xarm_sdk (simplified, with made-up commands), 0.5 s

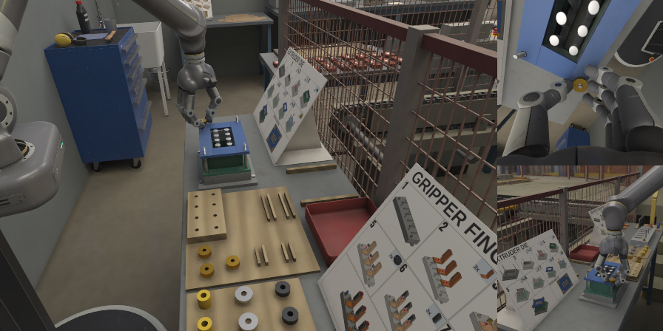R 544 246 994, 0 0 -100, -97 -22 0, 24, tips 0 -24 176, 30 16 177, 0 23 179, -30 17 177. Base. Camera 340 -744 1427, 29 80 -53, 93 -36 -4
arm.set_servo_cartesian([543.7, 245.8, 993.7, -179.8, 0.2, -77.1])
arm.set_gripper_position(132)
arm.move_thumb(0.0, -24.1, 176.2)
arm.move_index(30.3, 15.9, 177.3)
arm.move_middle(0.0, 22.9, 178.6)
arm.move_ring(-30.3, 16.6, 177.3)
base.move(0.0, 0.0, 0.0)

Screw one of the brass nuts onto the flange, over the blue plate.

arm.set_servo_cartesian([543.2, 245.3, 993.7, -179.8, 0.0, -69.6])
arm.set_gripper_position(146)
arm.move_thumb(0.0, -25.9, 176.3)
arm.move_index(30.3, 17.0, 177.3)
arm.move_middle(0.0, 24.5, 178.7)
arm.move_ring(-30.3, 17.7, 177.3)
